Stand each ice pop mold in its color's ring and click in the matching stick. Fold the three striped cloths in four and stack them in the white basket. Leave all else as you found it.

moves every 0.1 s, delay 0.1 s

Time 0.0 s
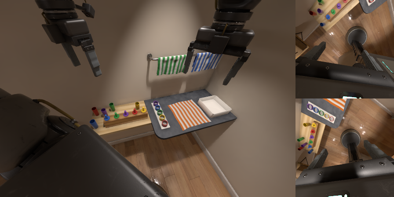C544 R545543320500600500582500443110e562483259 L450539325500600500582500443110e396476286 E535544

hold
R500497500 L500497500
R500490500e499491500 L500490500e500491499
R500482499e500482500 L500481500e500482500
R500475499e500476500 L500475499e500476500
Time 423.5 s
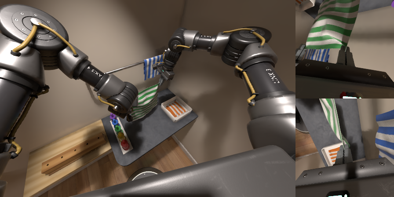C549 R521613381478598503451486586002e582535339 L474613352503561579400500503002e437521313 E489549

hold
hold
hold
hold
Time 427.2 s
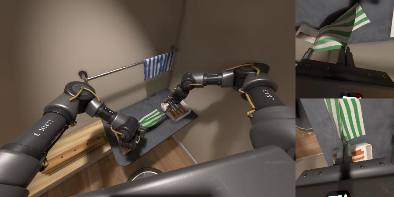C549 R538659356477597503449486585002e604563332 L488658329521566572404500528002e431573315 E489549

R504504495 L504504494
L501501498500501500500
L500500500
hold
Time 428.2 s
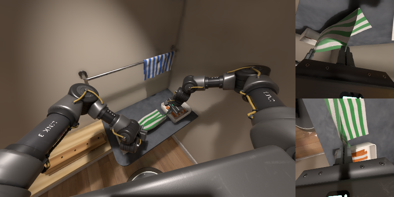C549 R540661353477597503449486585002e606564331 L490661326522567571405500530002e434575315 E489549

R498502502500499500500 L499502501499498500500
R496504504501498500500 L498504502498496500500
R494507506502497500500 L497506503497493501500
R493509508502497500500 L496507503497491501500
R492510509502496500500 L496509503497490501500
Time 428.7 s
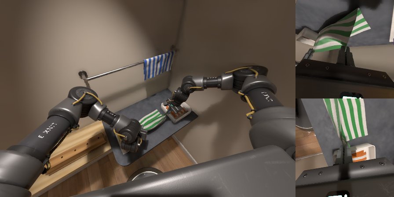C549 R539663355477597503447485584002e604565332 L489662327518569570403500525002e432580314 E489549

R491509509502496500500 L496509504497490501500
R492509509502497500500 L496509504497490501500e512511497
R492509510502498501500 L496508505497490501500e517500501
R492508510502499501500 L496508505497490500500e519493503
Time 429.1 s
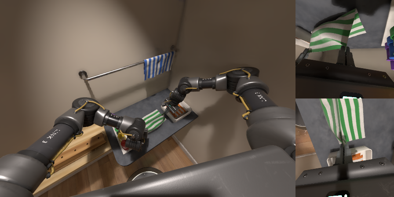C549 R535667358477597504443483581002e600568333 L488666328508572568401500512002e433590310 E489549

R491508510502499501500 L496508505496490500500e517491503
R491508510502500501500 L495508505496491500500e515488504
R491508510502500501500 L494507506497490500500e514489504
R491508510502500501500 L494507505497490500500e510495502
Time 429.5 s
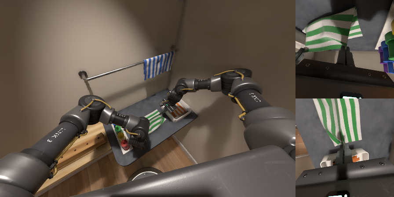C549 R532670363476597506443481580002e596570335 L486669331499576565400500499002e440586311 E489549

R491508510502500501500 L495508505497490500500
R492508510502500502500 L495508505496490499500
R492509509502500502500 L494508505497490499500
R492510508502500501500 L493508505497490499500
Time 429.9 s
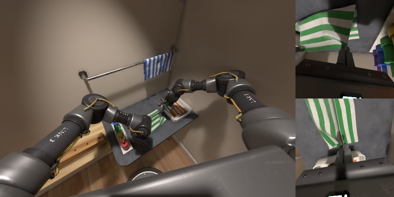C549 R529673367474596508443478579002e592573335 L484672333491578561401500485002e443586311 E489549

R492510508502500501500 L494508505497490500500
R493511507 L494508506496490500500
R494512507 L494510505497490499500
R495512507502500500500 L494512506497490499500
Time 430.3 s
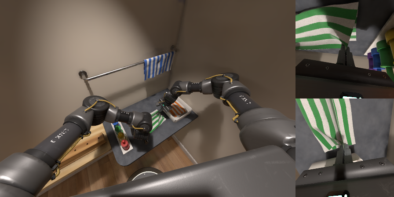C549 R526678370473596510443475579002e588577336 L482676335483581556404500471002e443588310 E489549

R494512506 L493514506497491499500
R494513506 L493515506497491498500
R494513506501500501500 L492516506497490498500
R494513506 L492516506497490498500
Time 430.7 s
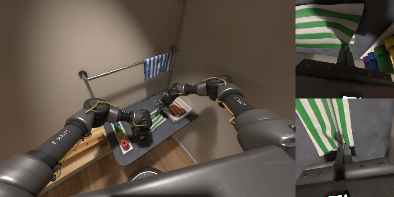C549 R523683373473595512443474578002e584580336 L479681337478584550409500459002e443590309 E489549

R495512505501500501500 L493515506497491498500
R496509505 L495512505498493499500
R497507503501500500500 L496509503498494499500
R499504502
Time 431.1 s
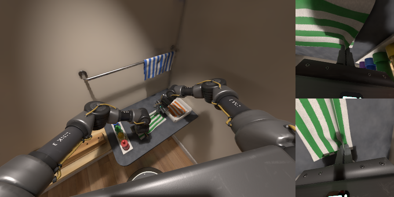C549 R521688375471595512444473578002e580584335 L476687340474586544414500448002e443593308 E489549

hold
hold
L499500500
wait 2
R499500501 L498501502
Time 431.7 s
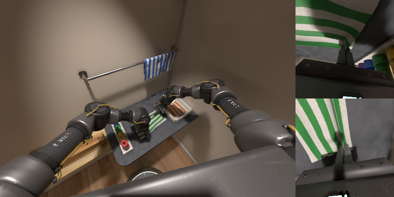C549 R521689375472595513444473578002e579585335 L476688340473587542416500446002e443594307 E489549

L497501504
R499501502 L495501506
R499501502 L495501506
R499501502 L496501505
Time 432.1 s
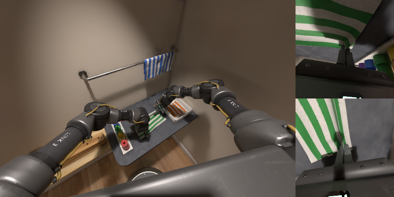C549 R521689376472595513444473578002e579585335 L475689342473587542416500446002e443594308 E489549

L498501503
L499500501
R501500500
hold
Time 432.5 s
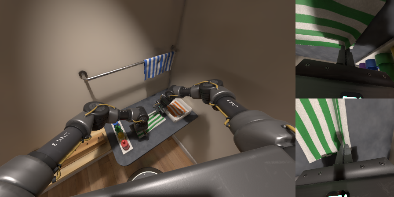C549 R521689376472595513444473578002e578585335 L474689343473587542416500446002e442594308 E489549

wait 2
R500500500500500500516 L499500500500500501518
hold
L500500499
hold
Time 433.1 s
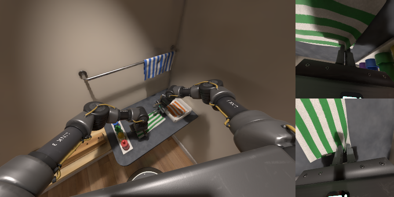C549 R521689376472595513444473578018e578585335 L473689343472586542416499446012e442594308 E489549

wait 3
L500500500
hold
hold
R498492503500500500505 L499490500500500499505
R497483505 L498479500
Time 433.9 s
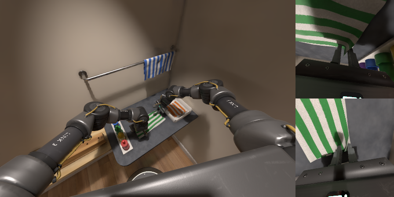C549 R521689376472595513444473578018e578585335 L474689343472586542416499446020e442594308 E489549

R497471504 L499466501501501498500
R499467501500500500503e510476506 L502460502501501498506e492470513
R499468499500503501500 L504462504502499494500e493466513
R499476496499506502503 L505468505502495491503e491465512
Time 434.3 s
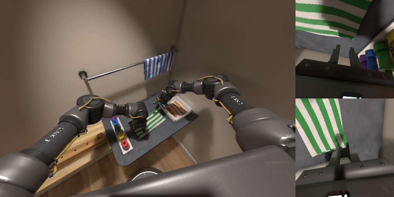C549 R520678378472595513444472578026e581579337 L474675344476587543415503447028e439586311 E489549

R498485494498509502500 L505474506503493488500e488470509
R497492494497511503503 L505476507503492487503e487473507
R496495494497513503500 L504479506503491487500e483479505
R496495493497513503500 L504478507503491487500
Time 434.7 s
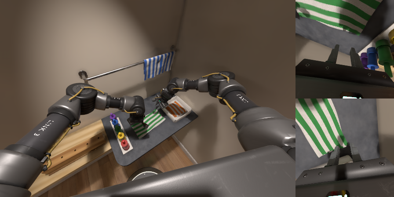C549 R519672376470594515456473585032e584575337 L476665346486588545423519439034e434574315 E489549

R496494493497513503500 L505478507503491486500
R497494493497513504506 L506478507503491486505
R497495494498513504500 L505478507503491486500
R496495493498513503500 L504480507503491487500
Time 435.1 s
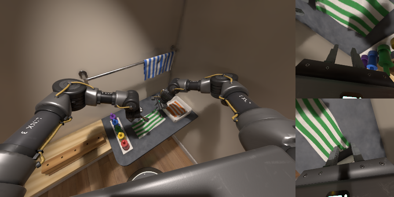C549 R518670373469593517474475593038e587576336 L478656349496588548436534431039e426569316 E489549

R496495493497513503500 L501484505501491487500
R497495493497513504505 L500488503499491487500
R497495493497513504500 L498493502498490487500
R496495494497513503503 L496496501497490488503
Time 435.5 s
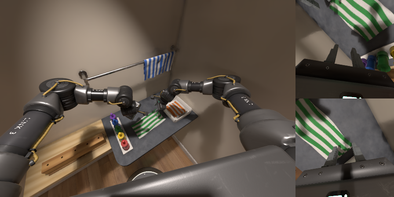C549 R516668371467593519492477597043e590578335 L479650351506587548452545424039e418568315 E489549

R496496493497512503500 L496498501496490488500
R495498493498513503500 L496497501496490488504
R494501492498513503500 L496497501496490487500
R493502492498513503504 L495497500496490487500
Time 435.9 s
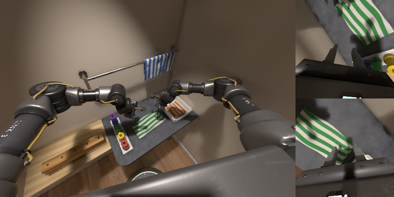C549 R515667368467592522511481598046e591579334 L477649351514588545471547417043e410570313 E489549

R493504491497513502500 L495498500496490488500
R493504491497513502500e495505500 L496497501497490488500
R492504491498513503500 L496497501497490488505
R493504492498513503505 L496497501496489488503
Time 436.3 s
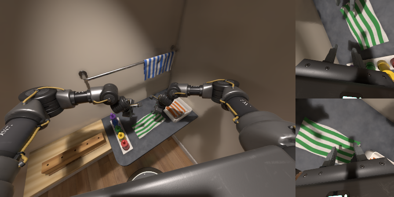C549 R512668365468592524529485595050e590582333 L475648352522587543492546412048e402572310 E489549

R493504491498513502500 L496497501496489488500
R493504491497513502500 L497496501496490487500e482506490
R492504491497513503500 L496497501496490487500e481506489
R493504491498513503504 L496496502497490487500
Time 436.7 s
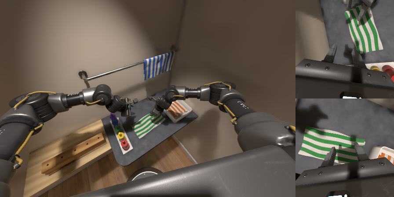C549 R509670361470591527546489588055e588585333 L474647352531585542512540409046e394575306 E489549

R493504491498513502500 L496497501497490488500
R493504491498513502500 L496497501496490488500
R492504491497513503500 L496497501496490488506
R493505491497513503504 L495497502496490487503
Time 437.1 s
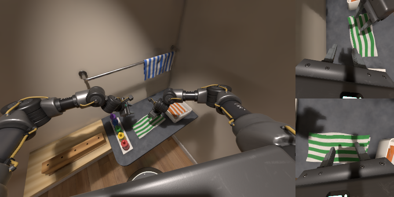C549 R506672358472591530562493579059e586589332 L472645353539582543531532411046e388579301 E489549

R493504491498513503500 L495497501497490487500
R493504491498513502500 L495496502497490488500
R495503493498511501500 L497497501497492491500
R496502495499507501500e493502501 L499497501498494493500
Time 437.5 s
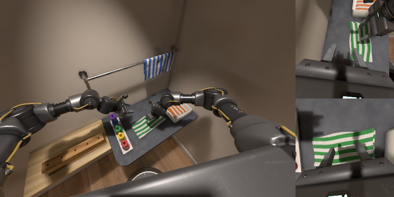C549 R503674354474591531575498566063e583593331 L470644353546577545548521415049e382583296 E489549

R498502497499504501500 L499499500
R500501499500501501504
R500499500500500500500 L500499500500500500500
hold
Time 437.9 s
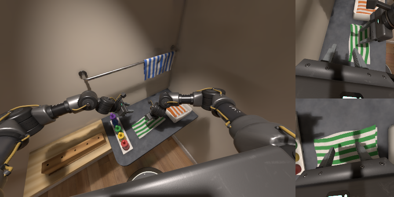C549 R502674353474591532578500563063e581594331 L470644353547575546552518416049e381584294 E489549

R500499500500500500497
hold
hold
R500500500
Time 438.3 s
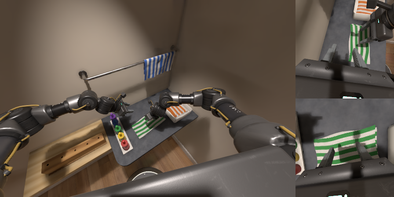C549 R503674353475591532578500563064e581594331 L470643353547575546552518416049e381584294 E489549

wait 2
R499506499 L500500500
R498512498
R498520497500501500500
R498524498
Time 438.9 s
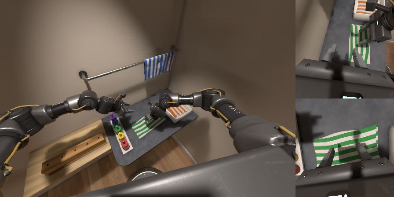C549 R502676353475591532578500563064e581595330 L470643353547575546552518416049e381584294 E489549

R497526498500501500500
R497525498
R498520498
R500515499
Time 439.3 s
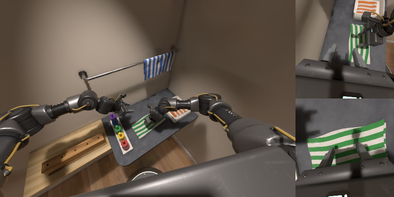C549 R501686352475591532579500562064e579601327 L470643353547575546552518416049e381584294 E489549

hold
hold
R500500500
hold
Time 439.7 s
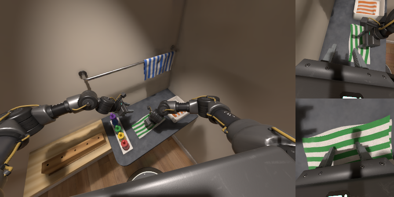C549 R501690352475591532579500562064e578603326 L470643353547575546552518416049e381584294 E489549

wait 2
R500502500
R500503500
R500504499
R500503500
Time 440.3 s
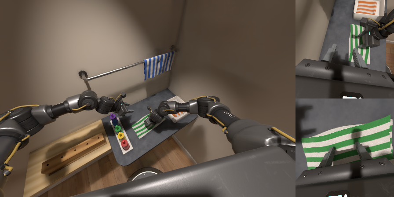C549 R501691352475591532579500562064e578603326 L470643353547575546552518416049e381584294 E489549

R500503500
R500503500
R500504500
hold
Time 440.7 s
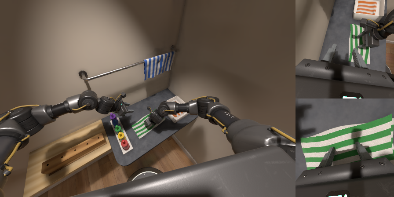C549 R501691352475591532579500562064e578604326 L470643354547575546552518416049e381584295 E489549

hold
R500503500
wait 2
R500503500500500500495
hold
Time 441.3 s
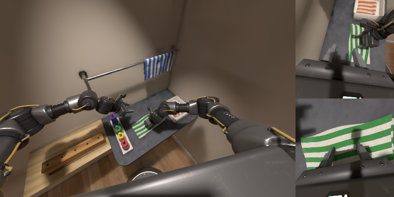C549 R501691352475591532579500562064e578604326 L470643354547575546552518416049e381584295 E489549

R501503500500500500497
hold
R501503500500500499497
hold
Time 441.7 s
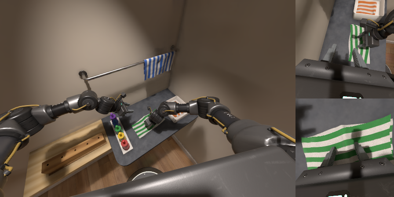C549 R501691352475591532579500562057e578604326 L470643354547575546552518416049e381584295 E489549

R501503500499500500497
R501503500499501500490
R501503500500501500497
hold
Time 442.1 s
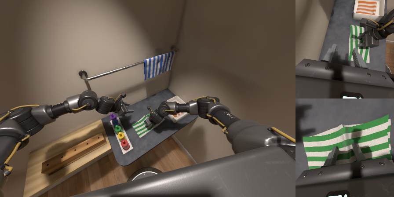C549 R501691352475591532579500561044e578604326 L470643354547575546552518416049e381584295 E489549

hold
hold
R501503500499500499495
hold
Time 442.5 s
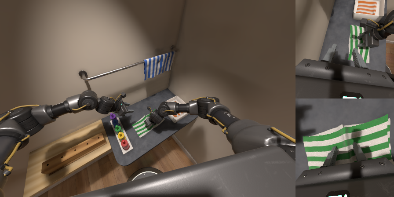C549 R501691352475591533579500561048e578604326 L470643354547575546552518416049e381584295 E489549

hold
R500503500500500500500
hold
hold
hold
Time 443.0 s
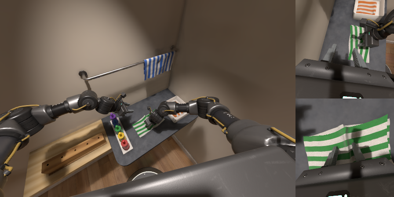C549 R501691352475591532579500561043e578604326 L470643354547575546552518416049e381584295 E489549

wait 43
R501503500500500500494
hold
hold
hold
R500503499500500500495
